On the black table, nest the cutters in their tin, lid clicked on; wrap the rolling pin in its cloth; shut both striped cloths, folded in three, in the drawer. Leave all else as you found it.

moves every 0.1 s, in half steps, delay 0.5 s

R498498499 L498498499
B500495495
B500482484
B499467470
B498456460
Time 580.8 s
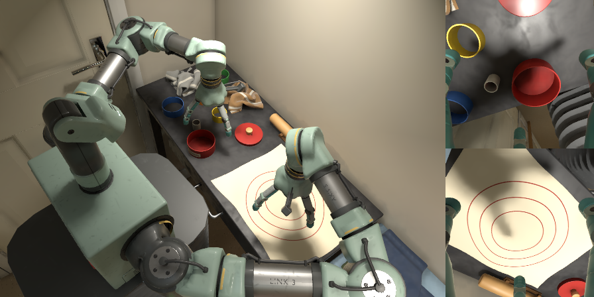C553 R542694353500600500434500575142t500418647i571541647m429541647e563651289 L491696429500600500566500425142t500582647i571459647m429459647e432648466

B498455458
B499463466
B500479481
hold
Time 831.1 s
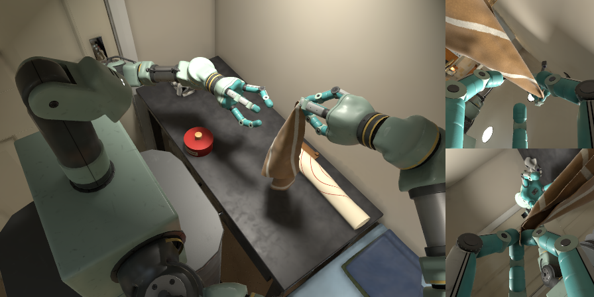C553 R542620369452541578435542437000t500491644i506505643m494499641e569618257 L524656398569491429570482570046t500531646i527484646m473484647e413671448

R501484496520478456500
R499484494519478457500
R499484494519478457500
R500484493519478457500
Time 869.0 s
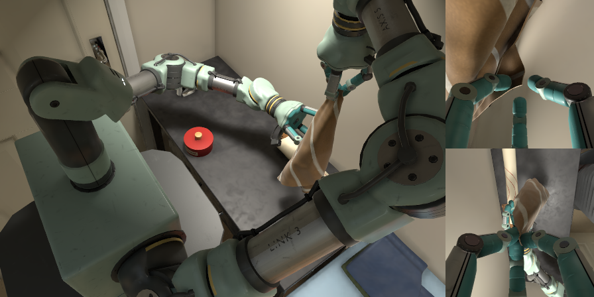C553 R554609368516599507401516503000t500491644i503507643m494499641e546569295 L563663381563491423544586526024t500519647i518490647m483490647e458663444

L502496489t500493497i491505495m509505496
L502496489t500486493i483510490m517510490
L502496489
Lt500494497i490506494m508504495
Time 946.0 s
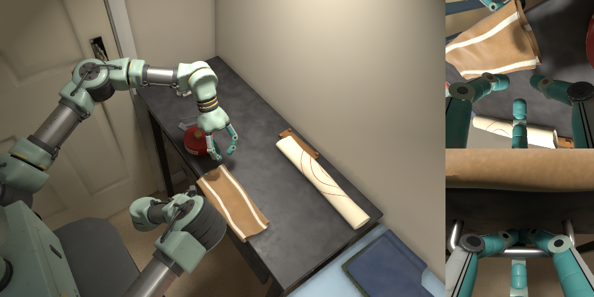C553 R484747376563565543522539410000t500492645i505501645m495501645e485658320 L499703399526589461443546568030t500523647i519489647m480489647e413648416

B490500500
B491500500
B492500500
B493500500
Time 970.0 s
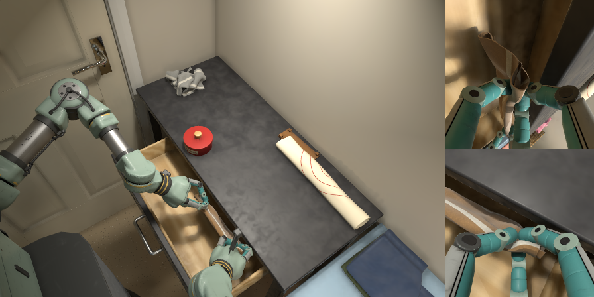C553 R511730335530571564562536430003t500489644i508502643m492503644e506660234 L486730371570571505530465589001t500508644i509494645m493499644e395660411

R475512483477488506500 L475510483502512523500
R475512483477490506500 L475512483502512526500
R475512483477490506500 L475512483502512526500
R475512483477490506500 L476512486503510524500
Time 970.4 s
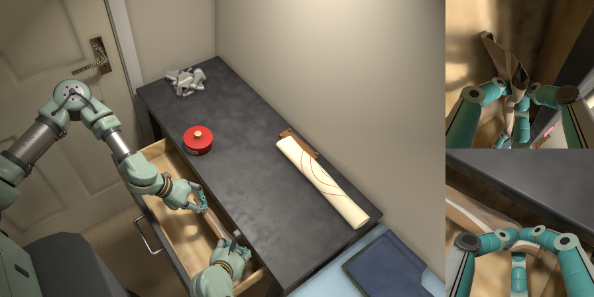C553 R509734334528574561563533430003t500489644i508502643m492503644e506661235 L484734370566575504534466588001t500508644i509494645m493499644e397660410

R477512485477490506500e496482528 L475514483502510523500e523474479
R477512485478490507500e496490524 L475512483501508520500
R477514485481490507500 L475514483501508520500
R477516485482492505500 L477516485502508518500
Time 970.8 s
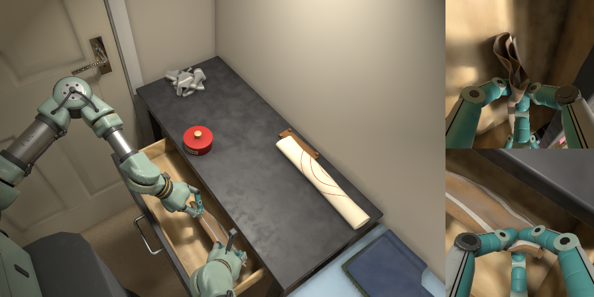C553 R506737332522582553566528431003t500489644i508502643m492503644e506656239 L481736368557582501543470585001t500508644i509494646m493499644e399656408

R477518485485492504500 L477518487501508517500
R477520485485494504500 L477520487502506516500
R478520486488494504500 L479520488501506513500
R480518487488494504500 L479518488501504513500
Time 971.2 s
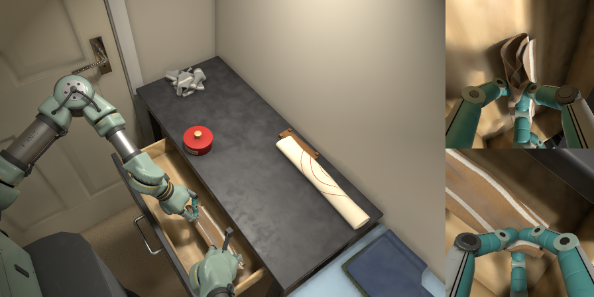C553 R502739329516588544569522431003t500489644i508502643m491503644e505653243 L477739366547588499550474583001t500507644i509494646m493499644e402651405

R485514490 L484514492501504510500
R488510492492496502500 L488510492
L492506494501502506500
hold
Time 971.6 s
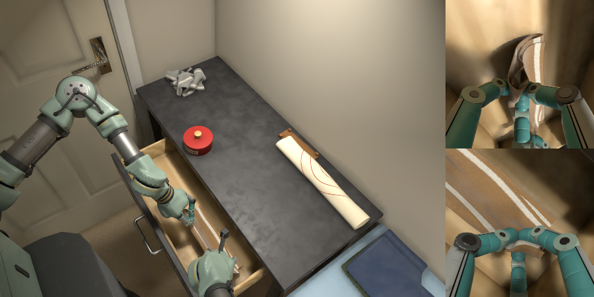C553 R499742327512592538571518432003t500489644i507502643m491503644e505652245 L474742363539592498555478580001t500507644i508494646m493499644e405650403

hold
hold
hold
R499498497 L497498501
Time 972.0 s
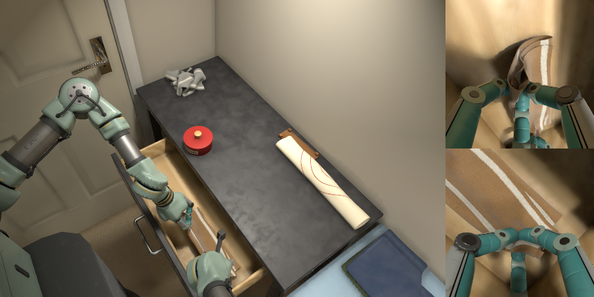C553 R497745326510594534573516433003t500489644i507502643m491503644e504652247 L472744362534594497558481579001t500507644i508493646m493499644e407650402

R498500496497500501500 L497500501501502503500
R498502496494498501500 L496502499499502504500
R495504497491496503500e502508508 L494504498500504507500
R495504497491496503500 L492504497501504510500e508512498
R493506496489496505500e503518509 L492504497501506513500e508516498
R493506496489496505500e501514513 L492506497501506513500
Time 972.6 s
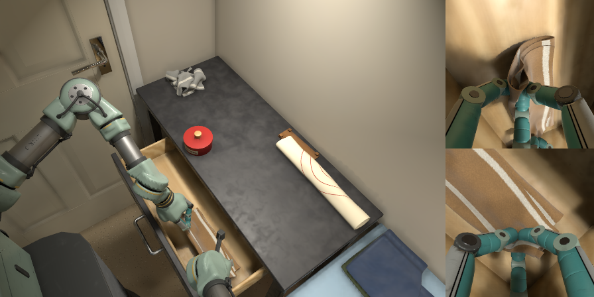C553 R496745326509594533573516433003t500489644i507502643m491503644e504652248 L472745362533594498559482579001t500507644i508493646m493499644e408650402

R493506496488494504500e501514513 L493506496499506512500
R493506496488494504500m515494491e499504516 L492506497499504512500
R496504495491496503500 L494504498499504512500m515505491
R498502496493498503500 L494502498t500492496i485510490m514504492
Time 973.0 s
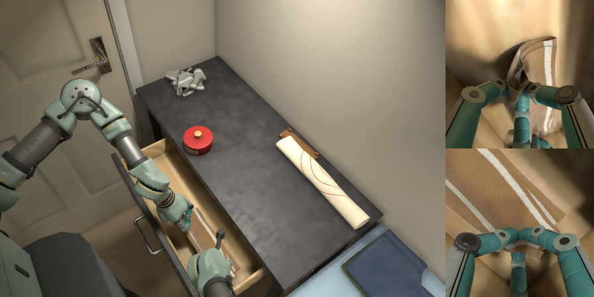C553 R496746325508595529574514434003t500489644i507502643m491503644e504653249 L471746361530595497560483578001t500507644i508493646m492499644e408650401

Rt500511495i488495493 Lt500493496i486510491m513504493
R499498497497498501500t500510495m514494492 Lt500496498i490508494m509502496
Ri488496494 Lt500503501i499503498m501497500
Rt500507497i492498497m510497495 Lt500508502i505499500m495493502
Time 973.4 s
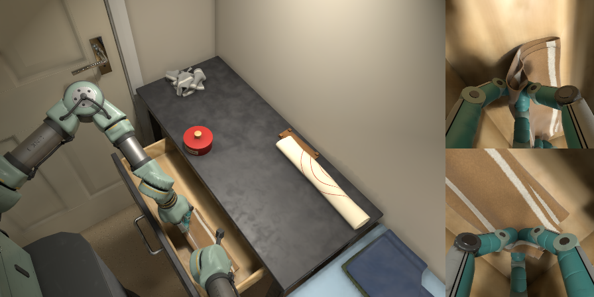C553 R495747325505597524575512435003t500489644i507502643m491503644e504654251 L470747361524597496564487576001t500507644i508493646m492499644e410652401

Rt500501500i500502501m502501500 L499496502t500508502i506499500m494493502
Rt500496502i506505503m496505502 Li506499501m495493502
R500496500t500492502i509507503m493506502 L500496500t500504501i505498501m496496501
Rt500492502i509506503m492506502 Lm498498500
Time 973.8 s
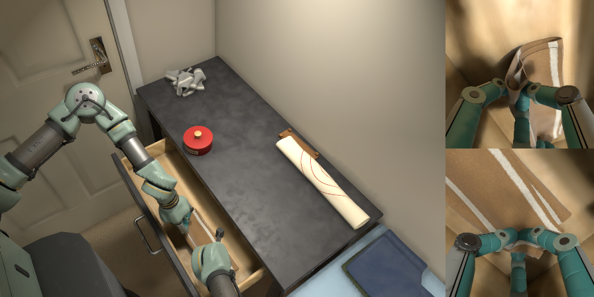C553 R495748325503598521576512436003t500489645i507502643m491503644e504654253 L470747360520598496565490575002t500508644i508493646m492499644e411652400

Rt500496500i505503501m496503501 Li501499500
Ri501501500m499501500
Rt500499500i502501500m499501500 Lt500502500i502499500m498499500
R498496499 L498496499
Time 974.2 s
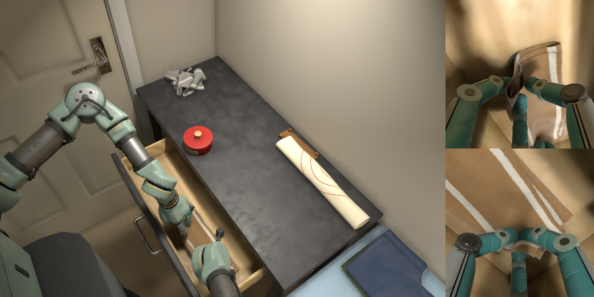C553 R495748324503598521576511436006t500488645i509504645m490505645e504654253 L470747361520598496565490575015t500516646i513492646m486492647e411652400

R498492499t500498500i502501500m498501500 L498492499t500502500i502498500m498499500
R497486498 L496486499i501499500
R497480498 L496480499m499500500
R496474495 L494474498
R498470496 L496470499
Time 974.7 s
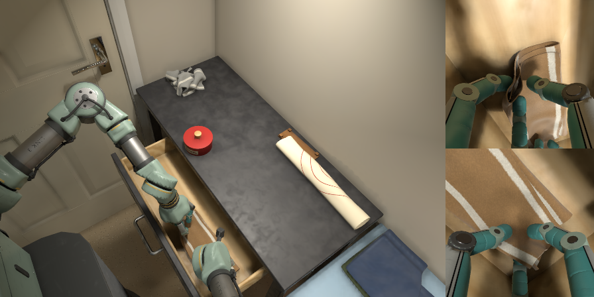C553 R495748324503598521576511436023t500481647i517510647m483510647e504654253 L470747361520598496565490575022t500519647i517491647m484490647e411652400

R498466496 L494466501
R498462496t500499500i501501500m499500500 L494462501t500502500i501499500m499499500
R499454497 L496454502
R501444498t500497500i502501500m498501500 L498444503t500503500i503499500m497499500
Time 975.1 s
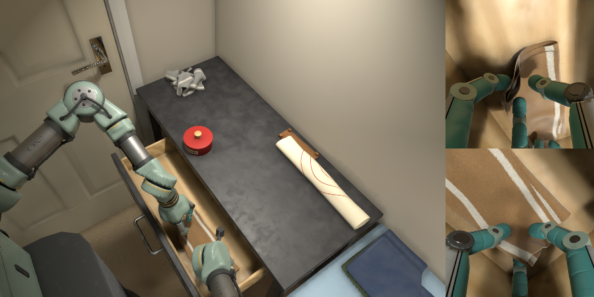C553 R495746324503598521576511436026t500479647i518510647m482511647e504653252 L470746361520598496565490575025t500520647i518490647m482489647e410651400

R502434501t500498500i502501500 L500434507i502499500m498499500
R503426502t500497500i503501500m497502500 L502428508t500503500i503499500m497499500
R503424502i502501500 L501424510i502499500m498499500
R506424502t500498500i502501500 L502424508i502499500m498499500
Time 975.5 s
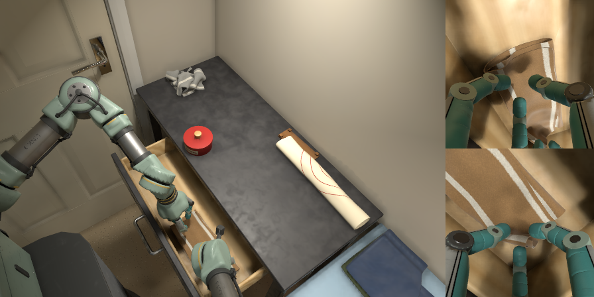C553 R495742324503598521576511436027t500479647i518511647m482511647e504650251 L469742361520598496565490575026t500521647i518489647m482489647e409648400

R506434502 L502434508
R504448501 L501448506
hold
R500482500 L499482502
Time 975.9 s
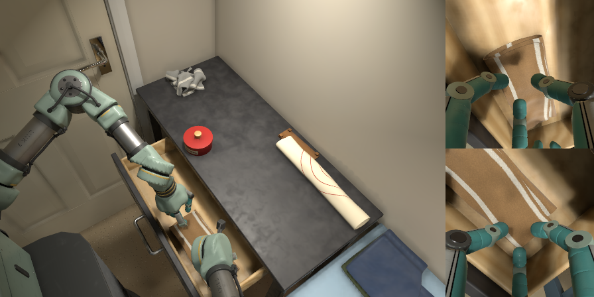C553 R496732324503598521576511436033t500475647i521512647m479512647e502645249 L469732362520598496565490575033t500525647i521488647m479488647e406643400

hold
hold
hold
hold
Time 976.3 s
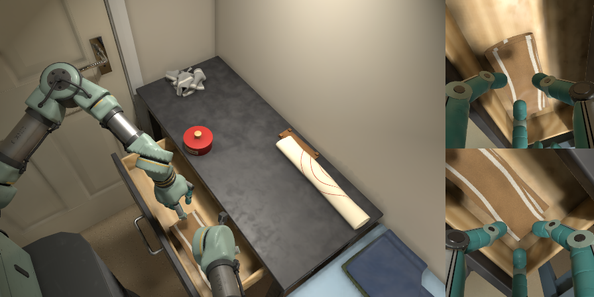C553 R496723324503598521576511436036t500474647i522513647m478513647e501639247 L470723363520598496565490575035t500525647i522487647m478487647e403638400

L497490505504502501500
L496478514508504498500
L493460529515510496500e484464492
L490444541522516493500
L486428553527520492500
L484420561533522490500
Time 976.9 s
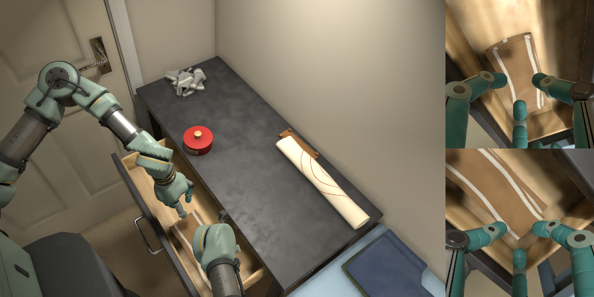C553 R497721324503598521576511436036t500474647i522513647m478513647e500638246 L470721364520598496565490575035t500525647i522487647m478487647e402637400

L485418567534524492500
L485420569534524492500t500501500
L488432580532524495500
L489444589531522497500t500502500i501499500m499499500
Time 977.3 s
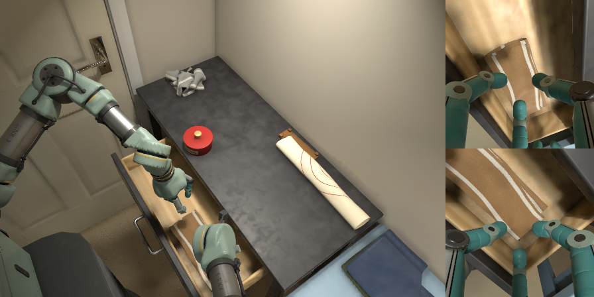C553 R497721324503598521576511436036t500474647i522513647m478513647e500638246 L469717367521598501568485572035t500525647i522487647m478487647e400632399

L493462601529520500500e463500516
L495474609528518502500i502499500m498499500e468520527
L496484615527518503500e472534534
L497488618526518505500t500501500e474542536
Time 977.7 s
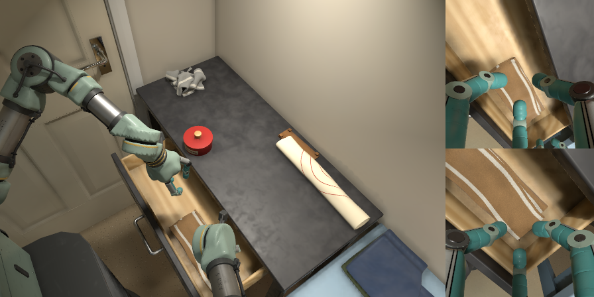C553 R497721324503598521576511436036t500474647i522513647m478513647e500638246 L467705377527595514575470559036t500526647i522487647m478487647e392624398

L497488618526518505500e477536531
L495488619526518505500t500502500i501499500m499499500e478536529
L495488619526518505500e480536527
L495488619526518505500i501499500m499499500e481542528
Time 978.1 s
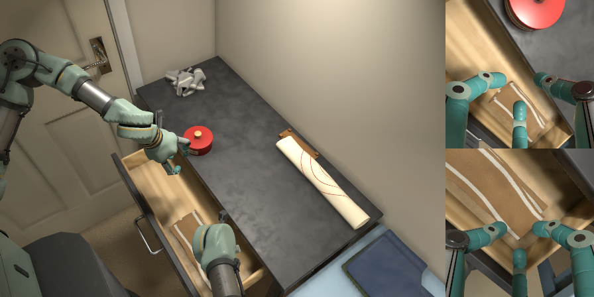C553 R497721324503598521576511436036t500474647i522513647m478513647e500638246 L466698392530592525580461545038t500528647i523486647m477486647e385621400

L497490618526518505500
L497490618526518505500t500501500i501499500m499499500
L497488618526518505500e488538521
L497490618526518505500t500502500i502499500m498499500e490542522
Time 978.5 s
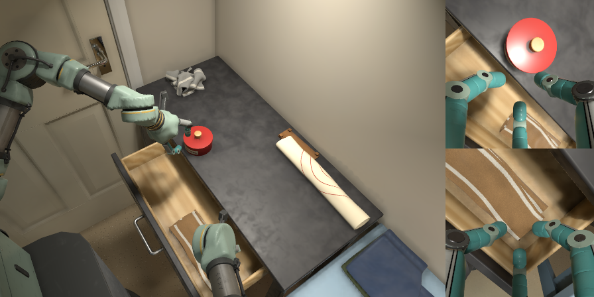C553 R497721325503598521576511436036t500474647i522513647m478513647e500638246 L466696410531589534585458532041t500529647i525486647m475486647e381627405

L495490619526516505500
L495490619527516503500
L495490619527518503500
L497488618526518505500t500501500i501499500m499500500
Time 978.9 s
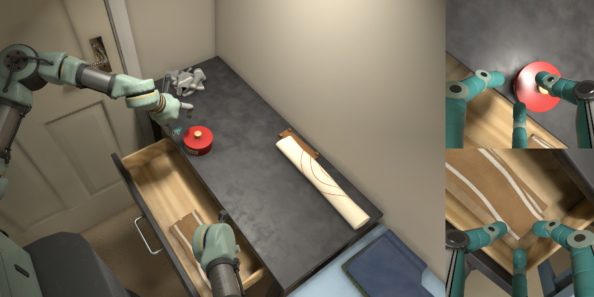C553 R497721325503598521576511436036t500474647i522513647m478513647e500639246 L466695429532585542589457518043t500530647i526485647m474485647e377632409

L497488613524518504500
L497490603522516503500
L497490584518512502500
L497492563515510503500
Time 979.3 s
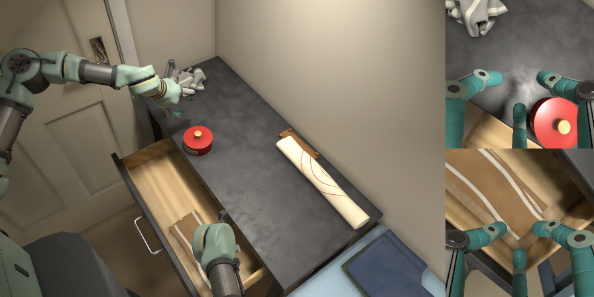C553 R497721325503598521576511436036t500474647i522513647m478513647e500638246 L466694447534580549591458505047t500532647i527484647m473484647e375637412

L497492537
hold
hold
hold
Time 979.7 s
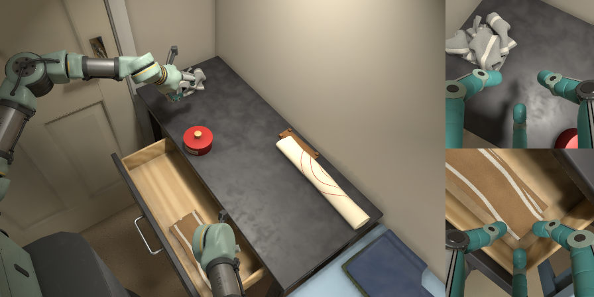C553 R497721325503598521576511436036t500474647i522513647m478513647e500638246 L466693465537574555591461491049t500532647i528483647m472484647e375642413

hold
hold
hold
hold
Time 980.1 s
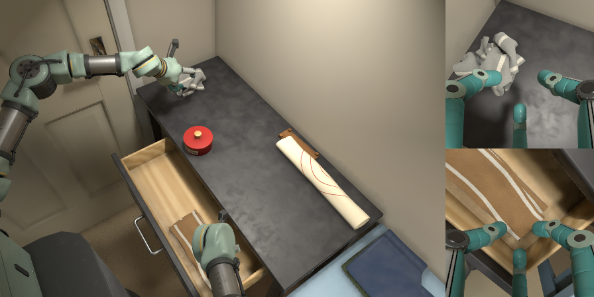C553 R497721325503598521576511436036t500474647i522513647m478513647e500638246 L465692473539571558591462485049t500533647i528483647m472484647e376644414

L501498496
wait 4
L501500498501498498500i500501500
L502508501501496498500t500498500i499501500m501501500
L506520509503490499500t500494498i494504498m506503498
L509530515504486498500t500496500i497502500m504502500
L513540520506484499500t500497499i496502499m504502499
L513546523506482499500t500493498i492505497m508505497
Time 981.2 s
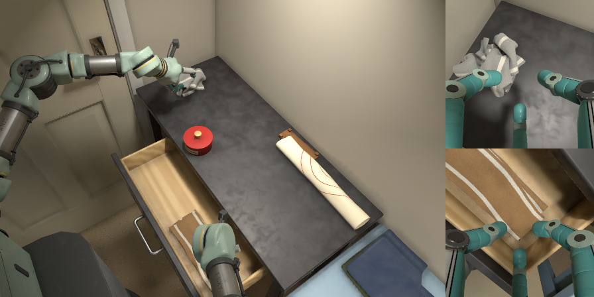C553 R497721325503598521576511436036t500474647i522513647m478513647e500638246 L466692474539571559591462485049t500533647i528483647m472484647e376644414

L515548524506482499500t500499500i499500500m501500500
L513546523506482499500t500496499i496502499m505503499
L513542523506486499500t500500501i501499502m499499502
L512536522506490499500t500498500i497502500m503502500
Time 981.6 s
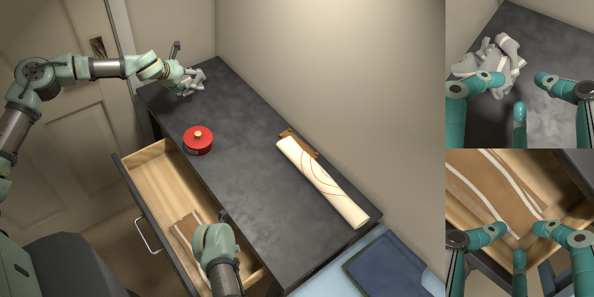C553 R497721325503598521576511436036t500474647i522513647m478513647e500638246 L467695475537570561592462489040t500528646i525486646m476486646e378645414

L511532524t500492498i490506496m509505496
L509528523503496499500t500499500i498501499m502501499
L509526523t500502502i503498502m496498502
L510524521t500505502
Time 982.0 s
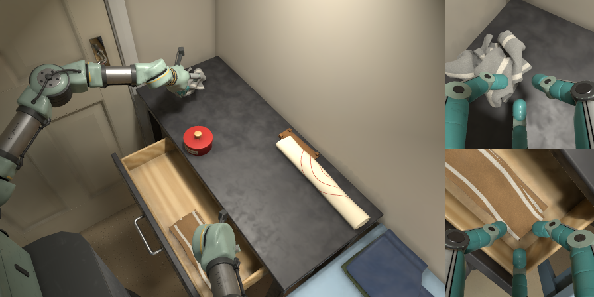C553 R497721325503598521576511436036t500474647i522513647m478513647e500638246 L469703480531568566592462496031t500524645i521488645m480489645e385650413

L508522520
L508520517t500501500
L506516513
L502512511
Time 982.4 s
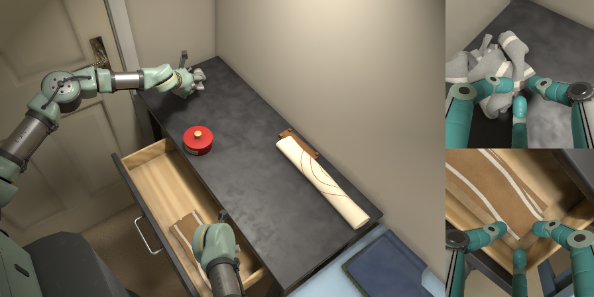C553 R497721325503598521576511436036t500474647i522513647m478513647e500638246 L471709484529567568592462499021t500520645i516491644m485491644e390655412

L501506506
hold
hold
hold
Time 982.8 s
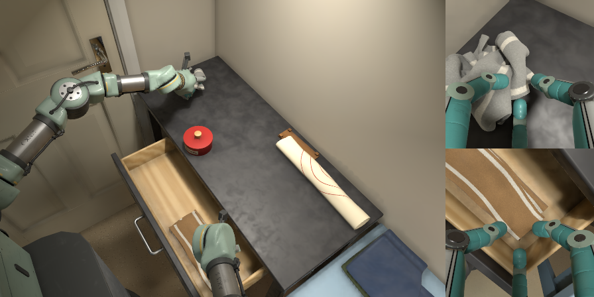C553 R497721325503598521576511436036t500474647i522513647m478513647e500638246 L472712487529567568592462499032t500524647i520488647m479488647e395659411

hold
Lt500497499i497502499m504502499
Lt500494498i492505497m508504497
L499498497t500499499i498501499m502501499
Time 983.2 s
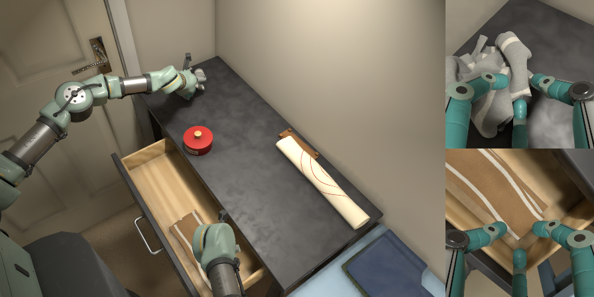C553 R497721325503598521576511436036t500474647i522513647m478513647e500638246 L473714489529567569592462499032t500524647i520488647m479488647e397662410

Lt500495498i493504497m507504497
L501500498t500500501i500500501m500500501
Lt500499502m501500502
L499500497t500499502i500500502m500500502
L499498497t500496501i498501501m502501501
L499498497t500496499i496502499m505503498
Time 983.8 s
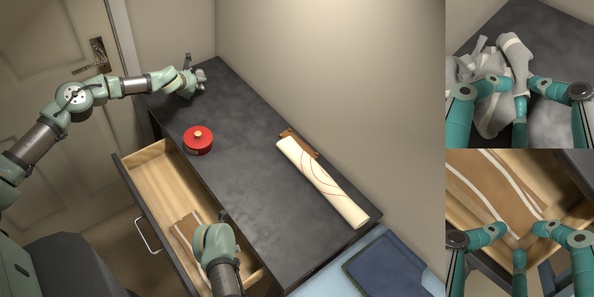C553 R497721325503598521576511436036t500474647i522513647m478513647e500638246 L473714489529567569592461499022t500520645i516491645m484491645e397662410

Lt500489495i488507493m513508493
Lt500484492i481511488m520512488
Lt500489495i486508492m514508492
Lt500490495i486507492m514508491
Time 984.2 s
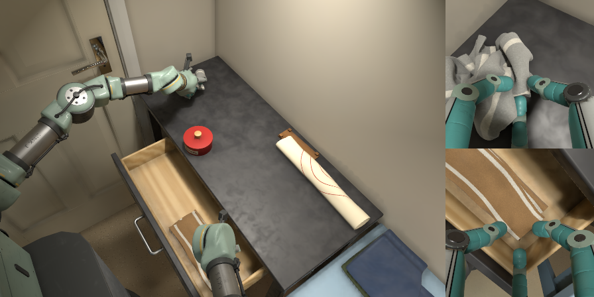C553 R497721325503598521576511436036t500474647i522513647m478513647e500638246 L473715489529567569592461499019t500519647i515491646m485491647e398663410

Lt500489494i485508491m515508490
Lt500488494m516508490
Li484508490
hold
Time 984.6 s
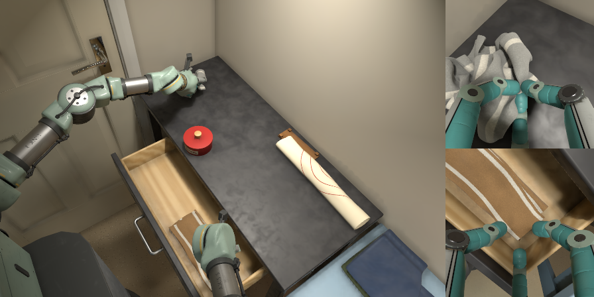C553 R497721325503598521576511436036t500474647i522513647m478513647e500638246 L474715489529567569592461499002t500510644i508497643m493497643e398663410

Lt500488493
Lm517509489
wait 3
Lt500487493
L496496495
hold
Li483508489
hold
hold
L496490495
L494484494
L494472491
L493462488
L493452486
L494444484
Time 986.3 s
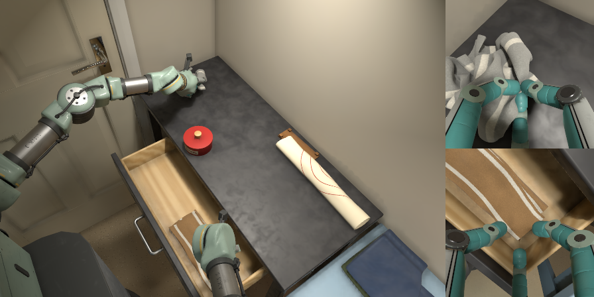C553 R497721325503598521576511436036t500474647i522513647m478513647e500638246 L474715489529567569592461499001t500510645i508497644m493497644e398663410

L492440483498500499500
L492436480499500497500
L489432476498502492500
L487426472497502486500
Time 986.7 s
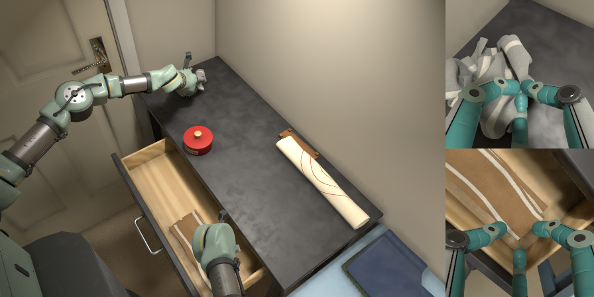C553 R497721325503598521576511436036t500474647i522513647m478513647e500638246 L473712489529567569592461499001t500510645i508497644m493497644e397661410

L485418468496504481500
L484412463495506478500e441454509
L483410460495506475500
L482410459495506475500
